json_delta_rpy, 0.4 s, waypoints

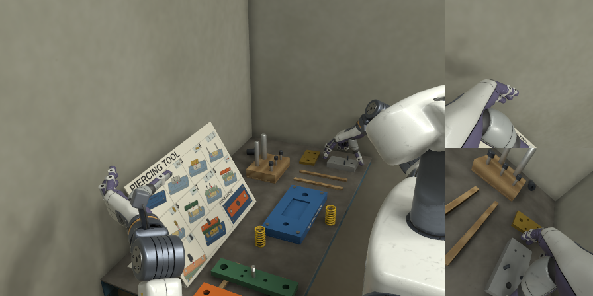R 386 -802 848, 0 0 -100, 100 -2 0, 96, tips 14 -17 121, 22 114 120, 4 115 124, -10 41 67, -21 39 61. L 586 46 1196, 28 -95 13, -96 -28 2, 96, tips 15 12 123, 21 -106 124, 4 -106 125, -13 -107 122, -28 -104 102. Base. Camera 43 628 1632, 46 -77 -45, -87 -48 -6

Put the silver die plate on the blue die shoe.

{"right": {"position": {"x": -0.1, "y": 0.3, "z": -19.7}, "rotation": {"roll": -0.1, "pitch": 0.0, "yaw": 0.0}, "thumb": {"thumb_x": -0.1, "thumb_y": -0.3, "thumb_z": -0.1}, "index": {"index_x": -0.1, "index_y": 0.1, "index_z": 0.0}, "middle": {"middle_x": -0.2, "middle_y": -0.8, "middle_z": 0.1}, "ring": {"ring_x": 0.0, "ring_y": 0.3, "ring_z": -0.6}, "little": {"little_x": 0.2, "little_y": -0.3, "little_z": -0.6}}, "left": {"position": {"x": -0.2, "y": 0.3, "z": 0.0}}}
